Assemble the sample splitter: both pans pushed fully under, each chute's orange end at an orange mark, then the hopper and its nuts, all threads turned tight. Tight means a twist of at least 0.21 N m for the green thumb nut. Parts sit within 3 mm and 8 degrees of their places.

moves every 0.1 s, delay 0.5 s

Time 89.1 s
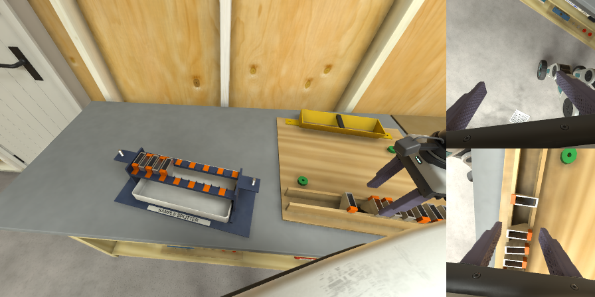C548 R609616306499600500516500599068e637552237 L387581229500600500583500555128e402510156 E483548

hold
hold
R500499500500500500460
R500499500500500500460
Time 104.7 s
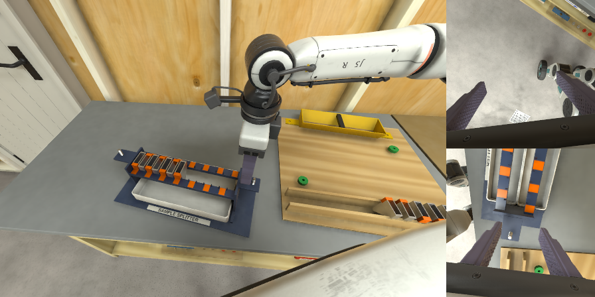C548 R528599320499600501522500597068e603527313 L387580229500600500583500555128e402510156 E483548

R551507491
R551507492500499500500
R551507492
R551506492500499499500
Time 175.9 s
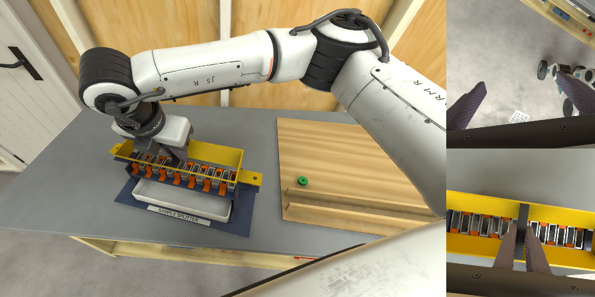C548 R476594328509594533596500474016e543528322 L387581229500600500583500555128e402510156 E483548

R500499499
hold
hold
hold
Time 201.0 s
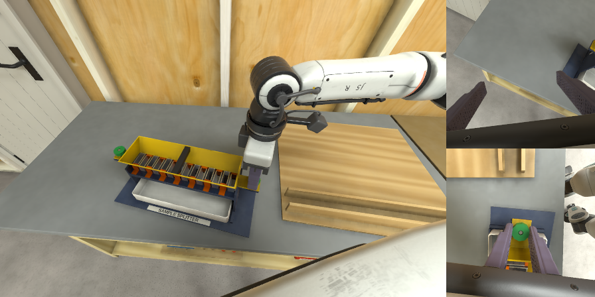C548 R523603316502600499469500405029e597534317 L378584296499579561587471539128e377532180 E483548

L559465566523516500500e494505554
L565458561525517501500e498496554
L568450553527519502500e503493555
L566451541526520503500e506493550
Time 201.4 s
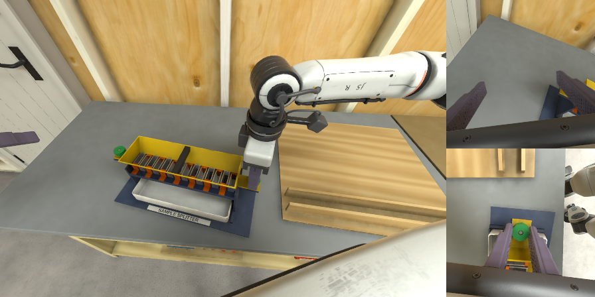C548 R523603316502600499469500405029e597534317 L390574329508554584591463515128e370538199 E483548

L563456527523521504500e509490543
L563466513518523506500e510488537
L563479503514525509500e512485534
L563494493509527512500e514484533
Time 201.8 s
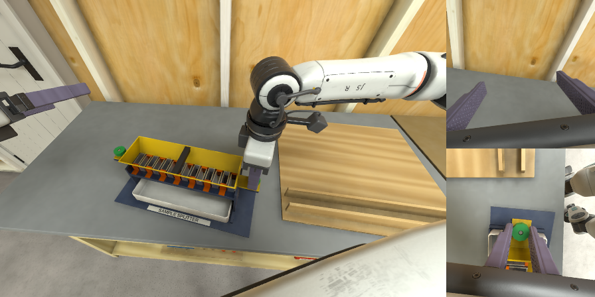C548 R523603316502600499469500405029e597534317 L422554358535517592590467472128e370539224 E483548

L559508486504527514500e515484530
L552523481500526518500e517482529
L541534478496525521500e519479527
L527542476493523524500e520477524
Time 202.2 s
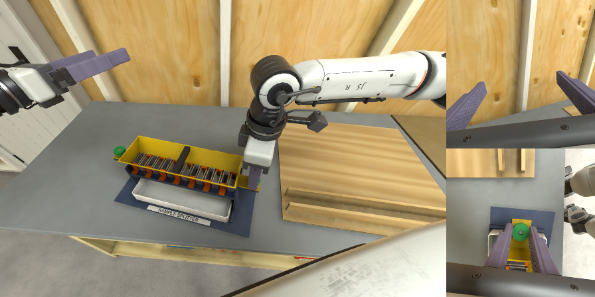C548 R523603316502600499469499405029e597534317 L450541363566501575575487435128e375533242 E483548

L513547477490519527500e520478521
L499548479489516529500e521478519
L485546482488512530500e521478516
L473541486488508530500e521479514
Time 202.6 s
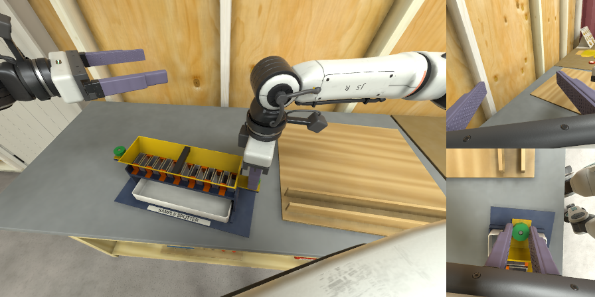C548 R523603316502600499469500405029e597534317 L470552354586524544545503411128e382525255 E483548

L464534489489504530500e520480512
L459526492490501530500e520482511
L456518495491499528500e519484509
L456510497492498526500e519485508
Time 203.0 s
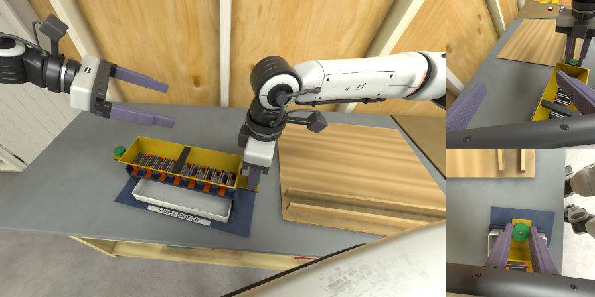C548 R523603316502600499469500405029e597534317 L469571346577561521524502403128e391516263 E483548

L458504498494497524500e517487507
L462499499495496521500e514489505
L467497500497496518500e512491504
L473495500498496514500e510492502
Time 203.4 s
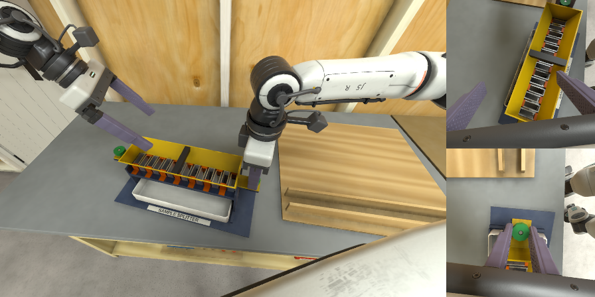C548 R523603316502600499469500405029e597534317 L449583342539592506523497403128e399508267 E483548

L479495500498497511500e508494502
L486496500499498508500e505496502
L494498500
L498500500500500501500
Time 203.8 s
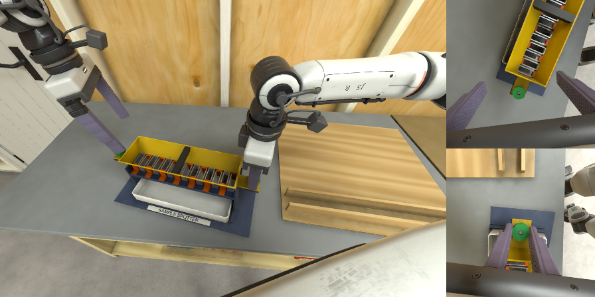C548 R523603316502600499469500405029e597534317 L434583342512599501528498404128e406503270 E483548

L500500500
hold
hold
hold
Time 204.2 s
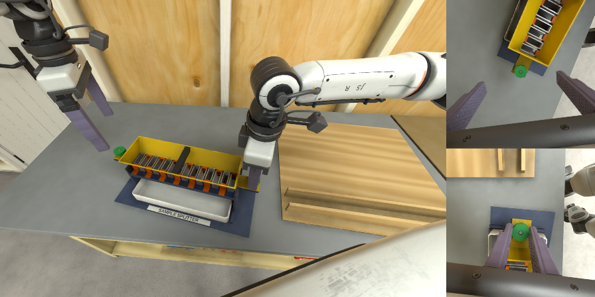C548 R523603316502600499469500405029e597534317 L428581342500600500532500405128e408502270 E483548

L501516501500500500460e495511503
L500531501500500500460e492519505
L499535500500500500460e494518506
L500530500500500500460e495516504
L500518500500500500460e496512503
L500506500500500500460
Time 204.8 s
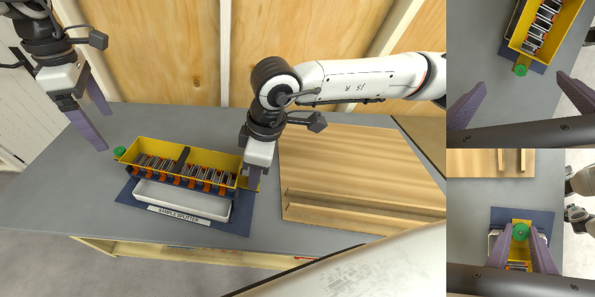C548 R523603316501600499469500405029e597534317 L428584342500600500532500405128e407504271 E483548

hold
hold
hold
hold
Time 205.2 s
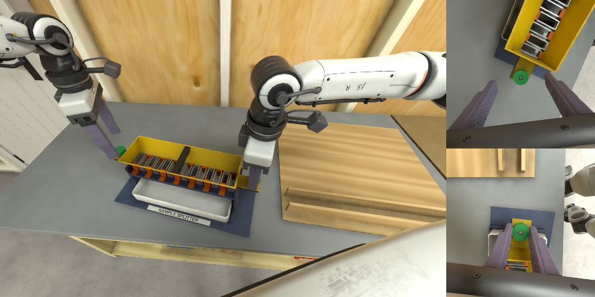C548 R523603316502600499469500405029e597534317 L428596342500600500532500405065e405510272 E483548

L501508500
L501515500
L501517500
L501514501
L500508500
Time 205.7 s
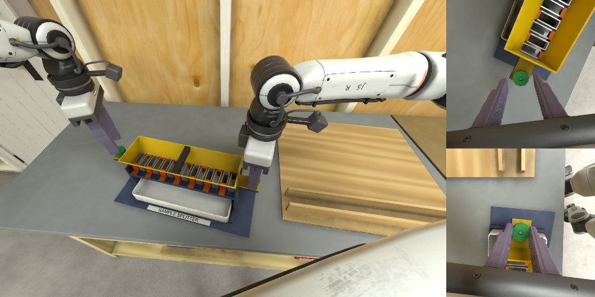C548 R523603316502600499469500405029e597534317 L428596342500600500532500405046e405510272 E483548

hold
L500500500
L500500500500500500460
L500500501500500500460
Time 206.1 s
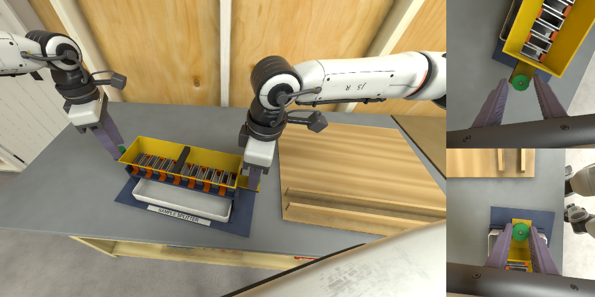C548 R523603316502600499469500405029e597534317 L428603341500600500532500405046e405513274 E483548

L500500501500500500460
hold
L500500500500500500460
hold
R501501500500504500500 L500500500500503500500
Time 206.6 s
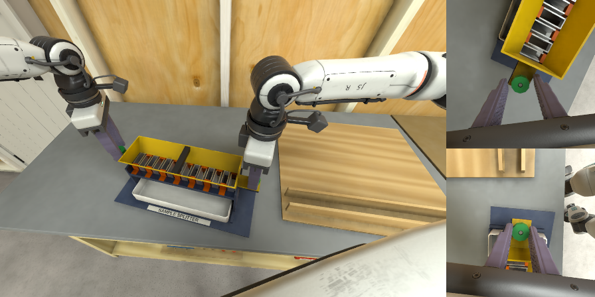C548 R523603316502600499469500405029e597534317 L428603342500600500532500405046e404514274 E483548

R501501500501522499500 L500500500500520500500
R501501500501542499500 L500500500500539500500
R500501500501551499500 L500500500500547500500
R500501500501553499500e500497500 L500500501500548500500
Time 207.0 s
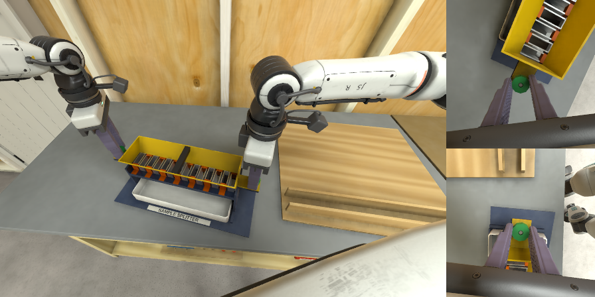C548 R523603316502600499469500405029e597534317 L428603342500600500532500405030e404514274 E483548

R500501500502554499500 L500500501500548500500e497505499
R500501500502554498500 L500500501500548500500
R500501500501553498500 L500500501500548500500
R500501500500552499500 L500500501500548500500
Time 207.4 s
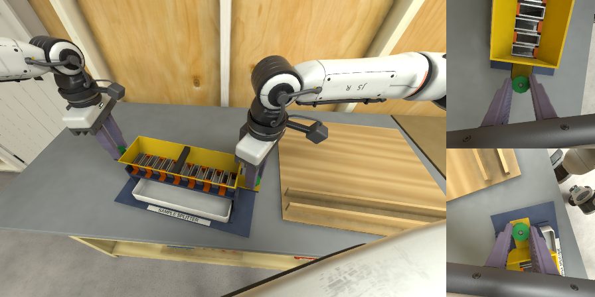C548 R523603316501600499419500441029e598534317 L428603341500600500475500403030e403516273 E483548

R500501500500553499500 L500500501500548500500
R500501500501553499500 L501500501500548500500
R500501500501553499500 L501500501500548500500
R499501500501553499500e497497501 L501500501500548500500e499503500
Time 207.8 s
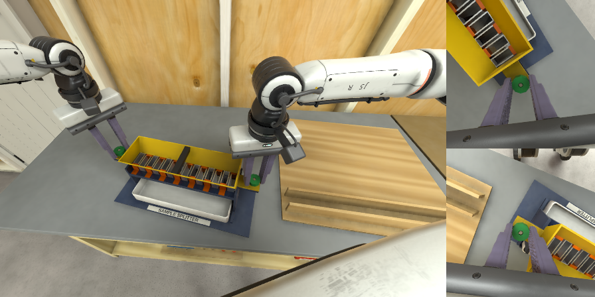C548 R523603316501600500400501508029e598533317 L428603341500600500422500437030e401519273 E483548

R499501500501553499500 L501500501500548500500
R499501500501552500500 L501500501500548500500
R499501500501552500500 L501500501500549500500
R499501501502553499500e499496501 L501500501500549500500
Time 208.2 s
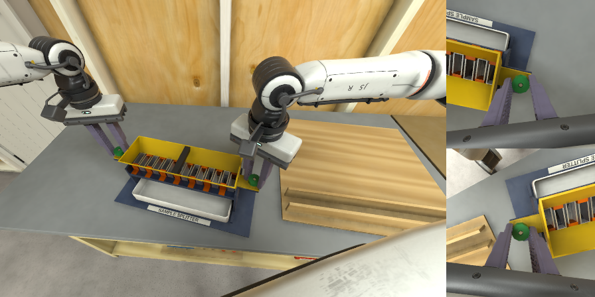C548 R524603316501600500436501577029e598534317 L428603341500600500400500505030e400521273 E483548

R499501501502553499500 L502500501500548500500
R499501501502553499500 L502500501500548500500e501500501
R499501501502553499500 L502500501500548500500
R499501501502553499500 L502500501500548500500
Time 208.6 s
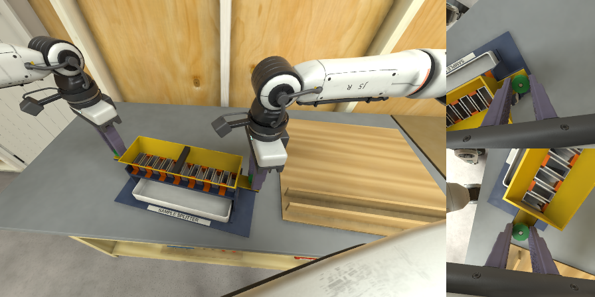C548 R524603316502600499511501599029e598533317 L428603341500600500430500571030e399523273 E483548

R500501501502553498500 L502500501500548499500
R500501501502553498500e495497502 L502500500500549500500
R500501501502553498500 L502500500500549500500
R500501501502552498500 L502500500499548500500
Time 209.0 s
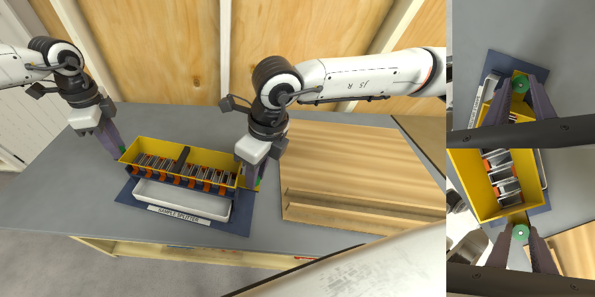C548 R523603316501600498579500561029e598532317 L428603341499600500495500600030e399524273 E483548

R500501501501552498500e494498502 L502500500499548500500
R500501501501553498500 L501500500499548500500
R500501501501553498500 L501500500499548500500
R500501501501549499510e497496501 L501500500499545500510
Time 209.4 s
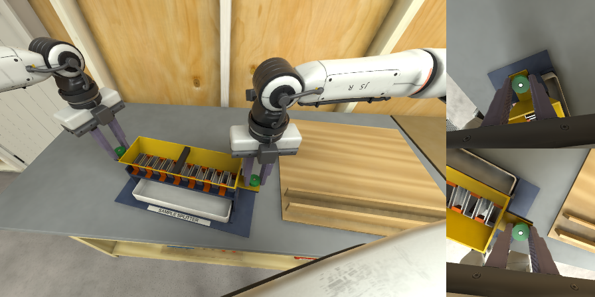C548 R523604316501600499599499485029e598533316 L428604342500600501564500577030e398526273 E483548

R501501501500531499500 L501500500500528500508
R501501501500511499500 L501500500500510500500
hold
hold
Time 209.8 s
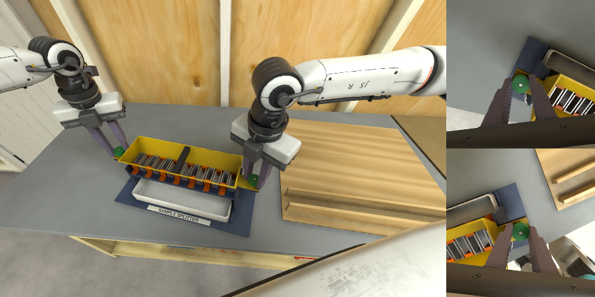C548 R523603316501600499559499419029e598531317 L428603342500600500599500515030e398528273 E483548

hold
hold
hold
hold
